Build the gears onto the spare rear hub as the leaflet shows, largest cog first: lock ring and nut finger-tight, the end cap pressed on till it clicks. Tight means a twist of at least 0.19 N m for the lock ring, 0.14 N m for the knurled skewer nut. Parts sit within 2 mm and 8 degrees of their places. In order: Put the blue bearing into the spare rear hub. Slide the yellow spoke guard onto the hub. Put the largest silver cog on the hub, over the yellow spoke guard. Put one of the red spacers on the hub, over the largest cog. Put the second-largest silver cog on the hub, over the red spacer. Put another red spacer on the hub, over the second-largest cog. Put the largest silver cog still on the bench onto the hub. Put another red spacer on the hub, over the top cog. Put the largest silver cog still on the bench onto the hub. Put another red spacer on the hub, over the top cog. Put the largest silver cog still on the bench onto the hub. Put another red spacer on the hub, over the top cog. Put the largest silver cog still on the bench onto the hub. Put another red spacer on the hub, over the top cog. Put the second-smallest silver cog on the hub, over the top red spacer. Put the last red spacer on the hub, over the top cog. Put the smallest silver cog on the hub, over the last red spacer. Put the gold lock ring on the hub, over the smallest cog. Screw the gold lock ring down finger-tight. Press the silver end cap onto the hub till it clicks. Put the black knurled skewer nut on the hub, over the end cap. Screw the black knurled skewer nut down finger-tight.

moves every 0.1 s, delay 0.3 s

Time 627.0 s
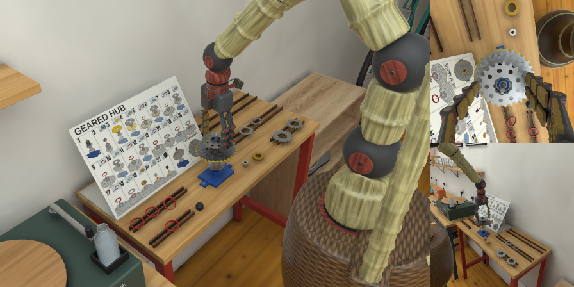C536 R499690509498600504564504423086e559550458

R502503500499500500500
R502508500
R501510500499500499500
R501507500499500499514
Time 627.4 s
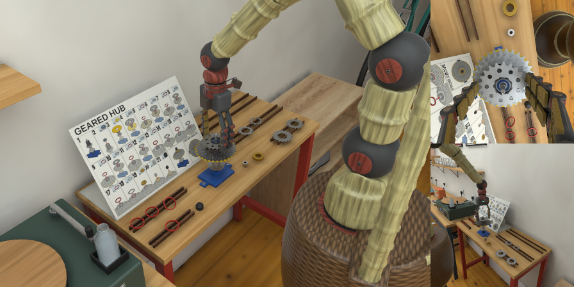C536 R499690510500600502564502423086e558550459

R501502500500500500511
hold
hold
hold
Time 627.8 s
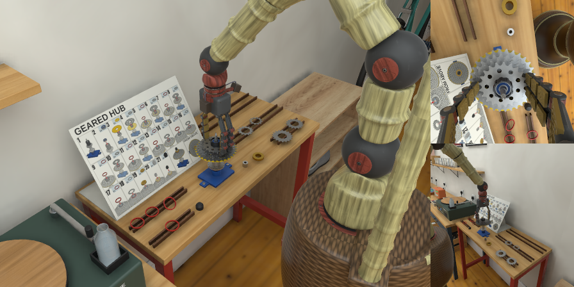C536 R499694510501600500564499423086e555552462

hold
R501497499
R501490499
R501480499
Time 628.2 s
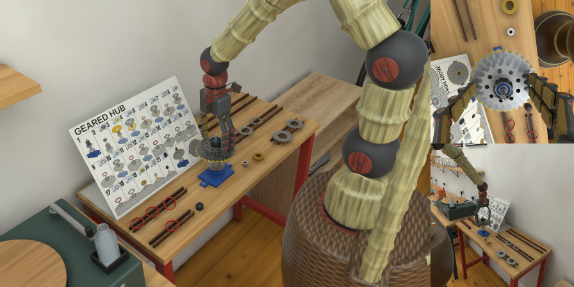C536 R499694510501600500564500423098e555552462

R501468499
R500463498499500500460
R494471493499498502460
R488487486498495503460
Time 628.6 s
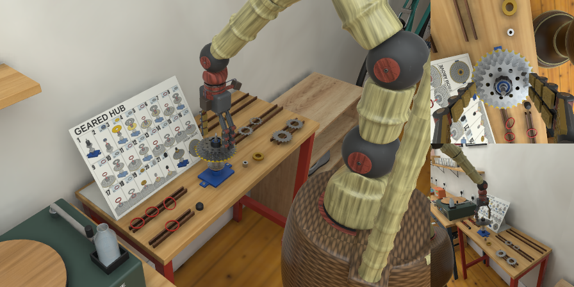C536 R499691510501600500564500423098e557550460

R480506478497493505500
R473521472496491507500
R470529468496490508460
R470530466497489509461
